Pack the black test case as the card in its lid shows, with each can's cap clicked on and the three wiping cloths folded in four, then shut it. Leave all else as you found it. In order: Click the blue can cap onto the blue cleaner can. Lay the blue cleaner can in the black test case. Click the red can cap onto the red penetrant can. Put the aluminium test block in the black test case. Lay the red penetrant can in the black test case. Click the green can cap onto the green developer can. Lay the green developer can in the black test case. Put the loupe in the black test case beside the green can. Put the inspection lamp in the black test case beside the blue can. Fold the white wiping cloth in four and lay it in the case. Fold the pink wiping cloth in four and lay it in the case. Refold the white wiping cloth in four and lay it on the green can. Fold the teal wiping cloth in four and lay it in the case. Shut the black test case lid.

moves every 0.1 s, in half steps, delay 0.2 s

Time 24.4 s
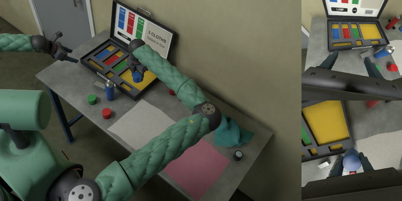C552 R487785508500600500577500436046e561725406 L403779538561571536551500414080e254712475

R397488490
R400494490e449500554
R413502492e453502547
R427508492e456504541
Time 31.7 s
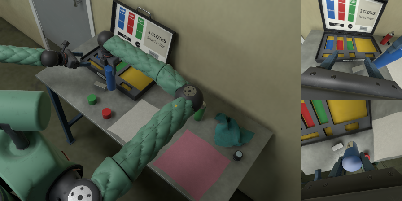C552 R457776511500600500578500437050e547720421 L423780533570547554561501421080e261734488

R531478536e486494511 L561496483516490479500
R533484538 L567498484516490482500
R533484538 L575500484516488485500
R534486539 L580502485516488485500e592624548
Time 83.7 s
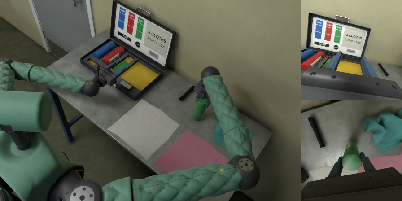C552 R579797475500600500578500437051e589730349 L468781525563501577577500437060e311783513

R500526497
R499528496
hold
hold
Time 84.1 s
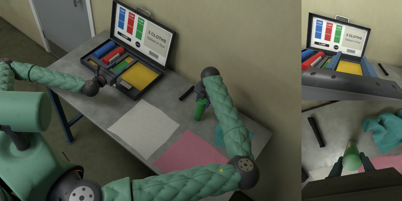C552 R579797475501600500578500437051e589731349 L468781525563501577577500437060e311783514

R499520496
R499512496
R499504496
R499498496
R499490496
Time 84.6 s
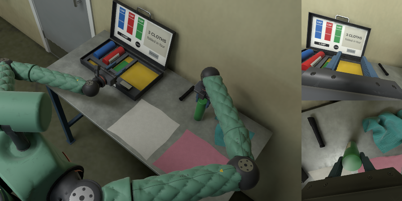C552 R579797475501600500578500437051e589731349 L468782525563501577577500437060e311784514

R499482496
R497476497
R497476497
R497484497
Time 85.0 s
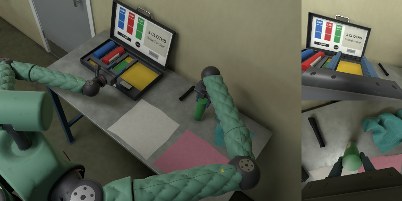C552 R579795475500600500578500437051e589730349 L468782525563501577577500437060e311783514

hold
R500496497
hold
hold
hold
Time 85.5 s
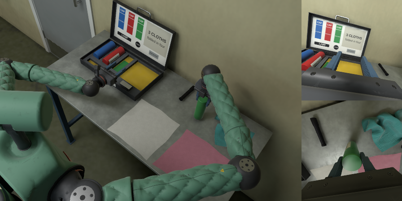C552 R579794475500600500578500437051e589729348 L468782525563501577577500437060e311783514

R499482499e497496514 L497496497501500499520
R496468498e495486518
R492448500
R487436501 L500498497
R477426508
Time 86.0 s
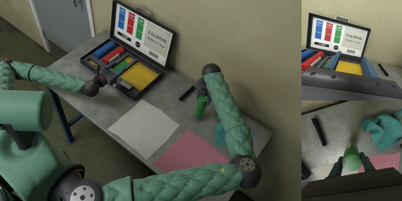C552 R579790475500600500578500437051e589726348 L468782525563500577577500437080e311784513

R464428515
R447444525e486474549
R432462536
R424476542
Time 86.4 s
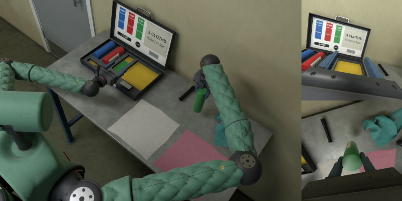C552 R573776478500600500578500437051e587720353 L468781525563500577577500437080e311784513

R422486540
R424488539e477496569
R424490539e475494567
R422488540e472496570
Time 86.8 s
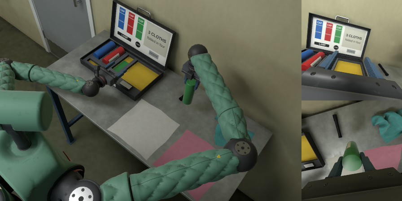C552 R557772487500600500578500437051e584718364 L468782525563500577577500437080e311784513

R425486540e471498568
R424488542e468500571
R424486542e465500574 L500496497501500501500
R422488540e464502573 L500496497
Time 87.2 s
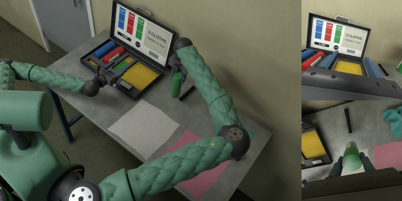C552 R541770496500600500578500437051e578716377 L468782525563500577577500437080e311784513

R422488540e463500568
R424488539e458500572
R424488542e455500572
R425490543e453500572
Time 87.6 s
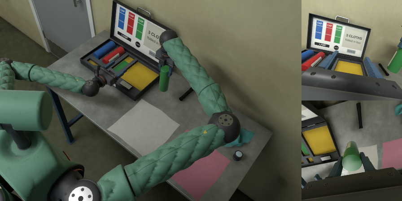C552 R525769506500600500578500437051e571714389 L468781525563500577577500437080e311783514

R424492544
R424494544
R425494543
R427496545e441506572
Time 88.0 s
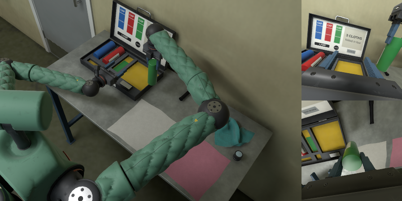C552 R509768516500600500578500437051e562713402 L468781525563500577577500437080e311784514

R427496545e439504569
R424496544e436508569
R427496545e436508563
R434494540
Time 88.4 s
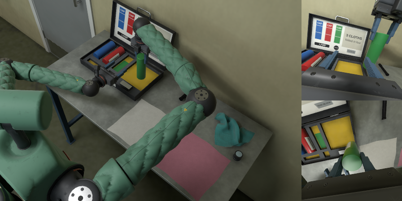C552 R493768526500600500578500437051e551713415 L468781525563500577577500437080e311784514

R444494534
R458496523
R470496515
R484496507
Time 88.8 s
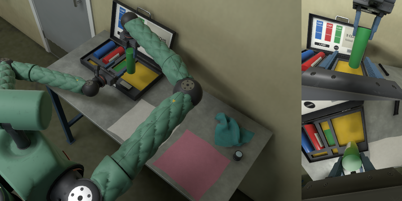C552 R480768535500600500578500437051e541713424 L468781526563500577577500437080e312784514

hold
hold
hold
hold
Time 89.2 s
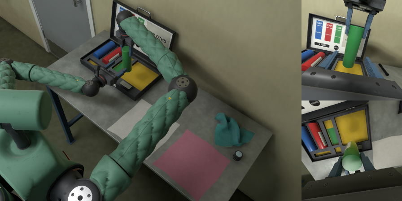C552 R477768536500600500578500437051e540713425 L468781525563500577577500437080e312784514

hold
L500494494
R502494496500502500500
hold
L500498497
R500496497
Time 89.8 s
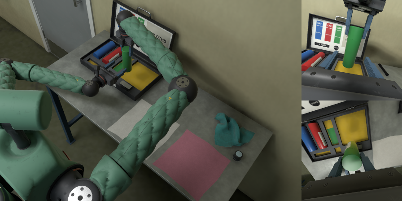C552 R477768536500600500577500436051e540713425 L468781525563500577577500437080e312784514

hold
L504496502
L511496509
L516496517
L522498523
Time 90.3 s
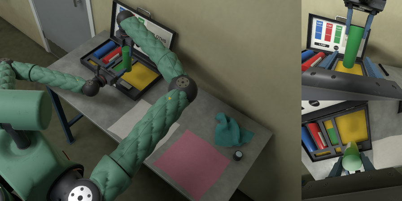C552 R477768536500600500577500436051e539713426 L469781526563500577577500437080e312784514

L527498529
L530496532e525502509
L526496530e525500509
L523496528e521502508
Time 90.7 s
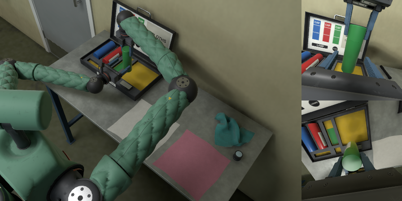C552 R477768537500600500577500436051e539713425 L474781533563500577577500437080e316785515

L519498518e518506505
L514494512e514504503
L506496503e510504502
Le504502502
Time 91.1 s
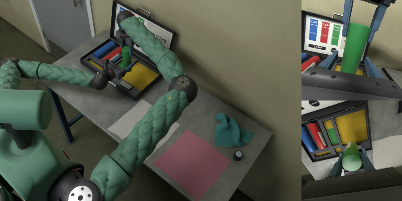C552 R477768537500600500577500436051e539713426 L478781538563500577577500437080e320785516

hold
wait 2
L500498497500500500492
hold
L500496497
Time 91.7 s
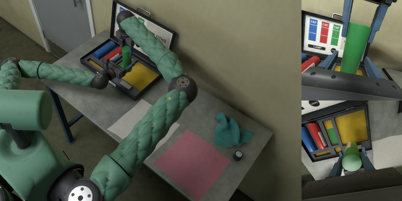C552 R477768536500600500577500436051e539713425 L478781538563500577577500437080e320785517

L500496497501500499492
hold
L500496497500500500492
hold
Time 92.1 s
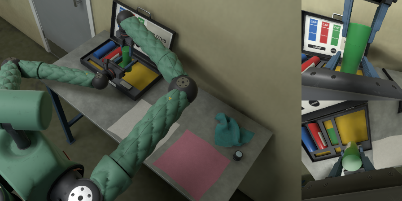C552 R477768537500600500577500436051e539713425 L478781538563499577577500437064e320785516

L500496497500500500492
hold
L500496497500500500492
hold
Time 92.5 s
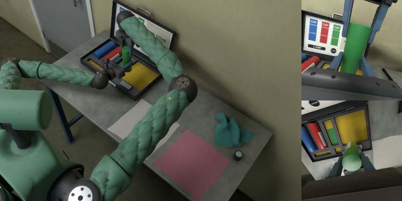C552 R477768537500600500577500436051e540713425 L478781538563500577577500437052e320785516

L500496497500500500492
hold
hold
R500496497500500500529
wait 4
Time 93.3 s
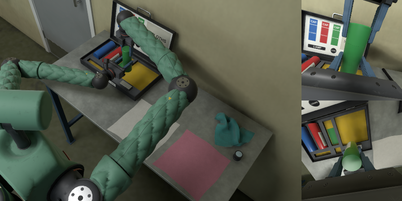C552 R477768537500600500577500436067e539713426 L478781538563500577577500437051e320785516

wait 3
R500492494
R500480494
R500466497e486490508
R500456497e483484511
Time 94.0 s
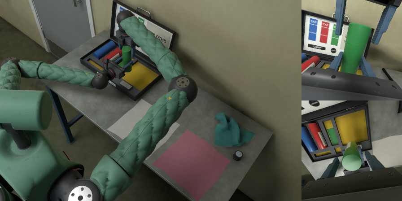C552 R477767536500600500577500436080e539713425 L478781538563500577577500437051e320785516

R500450497e483486511
R499452496e484490509
R500464497e484494509
R500480497
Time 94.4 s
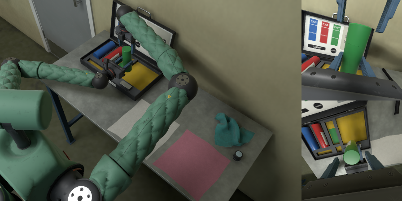C552 R477758537500600500577500436080e538708425 L478781538563500577577500437051e320785516

hold
hold
hold
hold
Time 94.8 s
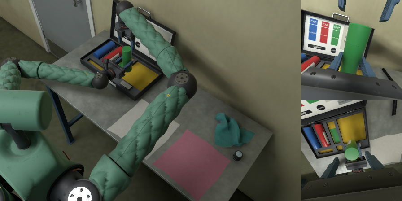C552 R477755537500600500577500436080e538706425 L478781538563500577577500437051e320785516

hold
R500498494
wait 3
R513496488500500500493 L500498500497500503500
R525496477 L499498501494500505500
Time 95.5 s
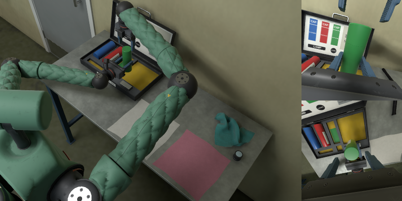C552 R477755536500600500577500436080e538706425 L478781538563500577577500437051e320785516

R543496464500500500496 L497498506490500510500
R555498454 L497500511486500511500
R571498444e551512458 L495500515481500515500
R580500436e558508445 L494502517478500518500
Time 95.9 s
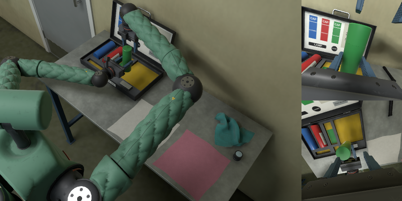C552 R485755530500600500577500436070e546707418 L478782540563509577577500437051e319782517

R580498436e555510445 L491502517478500518500
R581498434e554514444 L490504518478500518500
R580498436e550510442 L491502517478500518500
R580500436 L491504517478500518500
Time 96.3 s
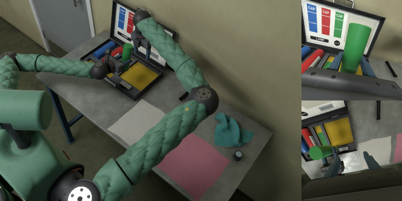C552 R502756517500600500577500436070e560707404 L476784545561530574577500437051e318775519

R581498434 L491502517478500518500
R583498436 L491504517478498518500
R583498436e540512438 L492504515478498518500
R580500436e537508435 L492504515478500518500
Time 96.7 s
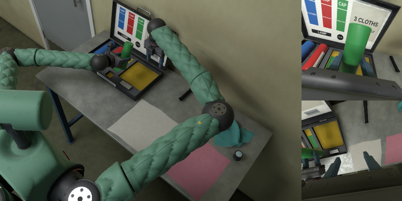C552 R519756504500600500577500436070e571709388 L474786549555549568578500437051e319769521

R581498434 L492506515478500518500
R580498436 L491504514478500518500e522480512
R581502437500500500500 L492508515478500518500
R581506437 L491508520478500518500
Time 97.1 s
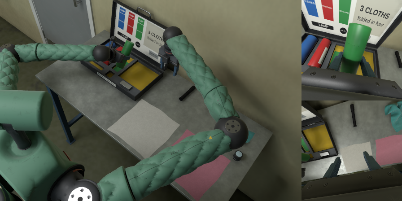C552 R536757491500600500577500436070e579710372 L473788552547566558578500437051e321765523

R582512439e524518438 L491510517478500518500
R582514442e522518441 L490508518478500518500
R582516442e520522443 L491512520477500519500
R581520440e517522445 L491512520478500518500
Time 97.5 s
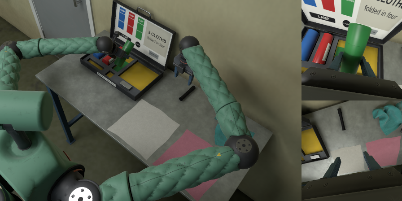C552 R553759479500600500577500436070e585713356 L471791557538580546578500437051e324762525

R584520440e516522441 L492514518478500518500
R584522440e513522447 L491514520480500519500
R582520442 L492512521480500519500
R581520443500498500500 L492512518478500518500
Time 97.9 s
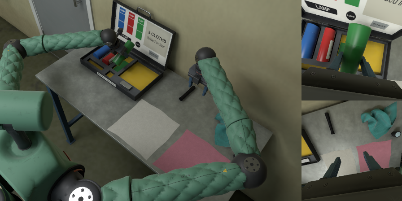C552 R571764467500600500577500436070e589717340 L469795562526591532578500437051e330761527

R581520443 L491512517478500518500
R584520440e506518453 L491514517478500518500
R582518442 L493514513478500518500
R581518443 L493514513478500518500
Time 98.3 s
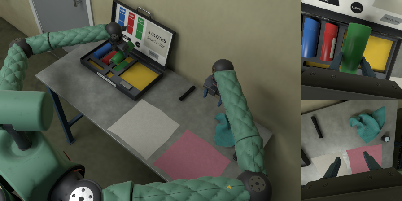C552 R588769455500600500578500437070e591721327 L467798566514598516577500437051e337760528

R582520442 L491518514480500516500
R578520446e501514469 L492528515484500515500
R572518448 L494546514490500510500
R561514457 L495558510e527520499
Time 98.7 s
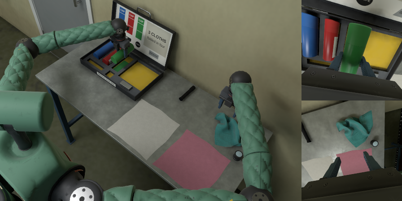C552 R606774443500600500578500437070e591724316 L466803569502600502577500437051e344761529

R545510466 L494554505
R529504478 L497534500
R515500486 L497518500
L499504499
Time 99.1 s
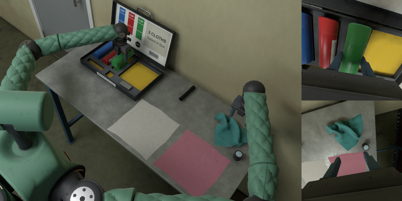C552 R617777436500600500578500437070e591726310 L466814571500600500577500437051e345765529

hold
hold
hold
R499496499
R499496501 L497494500
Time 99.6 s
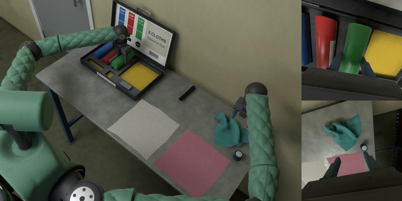C552 R617777435500600500578500437070e591726310 L466816570500600500577500437051e345765529

R497496503 L496494501
R496496501
hold
hold
R500502492
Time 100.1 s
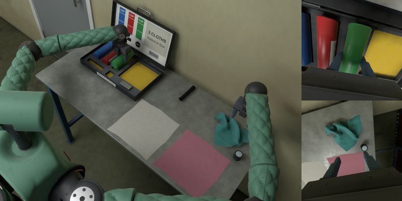C552 R617777436500600500578500437070e591726310 L466815571500600500577500437051e345765529

R503510483 L499498499
R505520473 L499502499
R508528465 L499504499
R511538456 L497506500
R514540454 L499506499
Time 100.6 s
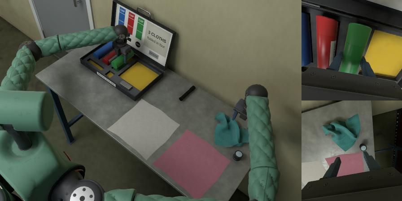C552 R618780432500600500578500437070e591728306 L466816571500600500577500437051e345765529

R516542452e498516477 L499506499
R514542454e498516480 L499506499
R511548456e498518483 L497506500
R508552462e498520486 L496508498
